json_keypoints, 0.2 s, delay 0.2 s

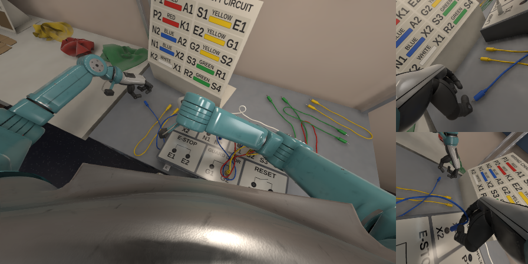R 381 83 930, 5 -5 -100, 91 41 2, 0, tips 17 36 106, 19 54 109, 6 45 63. L 526 331 858, 0 0 -100, -68 74 0, 10, tips 18 -29 107, 18 -65 108, 6 -43 74. Base. Camera 125 9 1354, 44 6 -90, 14 -99 0
{"right": {"points": [375.0, 89.5, 1049.6, 371.9, 78.9, 929.7, 390.2, 87.1, 930.2], "thumb": [17.0, 36.1, 106.4], "index": [19.3, 53.7, 108.7], "middle": [6.5, 44.5, 63.0]}, "left": {"points": [526.1, 331.3, 977.5, 516.0, 341.9, 857.5, 536.2, 319.9, 857.6], "thumb": [18.0, -29.1, 106.9], "index": [17.5, -64.7, 107.8], "middle": [6.2, -43.2, 74.2]}, "base": [0.0, 0.0, 0.000]}

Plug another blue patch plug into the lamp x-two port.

{"right": {"points": [370.2, 92.4, 1039.3, 370.3, 81.3, 919.4, 388.6, 89.4, 920.3], "thumb": [18.4, 46.9, 100.5], "index": [21.0, 42.8, 102.2], "middle": [6.5, 44.6, 62.9]}, "left": {"points": [526.1, 331.3, 977.5, 515.9, 341.9, 857.5, 536.3, 319.9, 857.6], "thumb": [17.8, -28.4, 106.9], "index": [17.4, -64.3, 107.7], "middle": [6.2, -43.2, 74.4]}}
